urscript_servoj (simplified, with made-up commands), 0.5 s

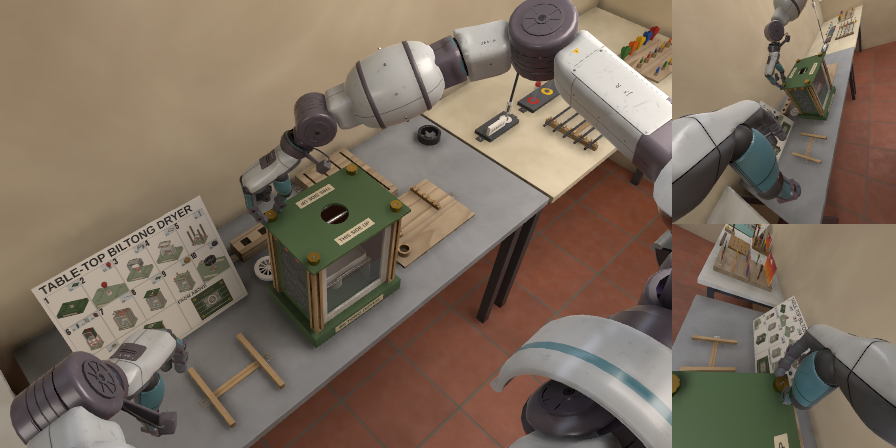R joints 108 16 -118 79 108 -31 -5, 761 122 299, -1 -1 -100, 50 87 -1, 3, tips 9 40 153, 34 73 155, 9 56 87. L joints 55 105 -50 114 122 -54 -41, 458 520 439, 0 0 -100, -70 71 0, 77, tips 21 -9 154, 30 -106 155, 6 -107 154. Torso joints 563. Base. Camera 11 572 1241, 50 -43 -75, -65 -76 0
right: servoj([1.8838, 0.2838, -2.0599, 1.3801, 1.8891, -0.5450, -0.0805])
right: rq_move(248)
right: set_thumb([0.009, 0.040, 0.153])
right: set_index([0.034, 0.073, 0.155])
right: set_middle([0.009, 0.056, 0.087])
left: servoj([0.9579, 1.8289, -0.8685, 1.9975, 2.1263, -0.9408, -0.7206])
left: rq_move(91)
left: set_thumb([0.021, -0.009, 0.154])
left: set_index([0.030, -0.106, 0.155])
left: set_middle([0.006, -0.107, 0.154])
set_torso([0.563])
set_base([0.000, 0.000, 0.0000])

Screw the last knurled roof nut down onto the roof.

right: servoj([1.8855, 0.2842, -2.0615, 1.3823, 1.8873, -0.5440, -0.0774])
right: rq_move(255)
right: set_thumb([0.023, 0.040, 0.152])
right: set_index([0.025, 0.072, 0.153])
left: servoj([0.9583, 1.8300, -0.8690, 1.9984, 2.1269, -0.9402, -0.7210])
set_base([0.000, 0.000, 0.0002])
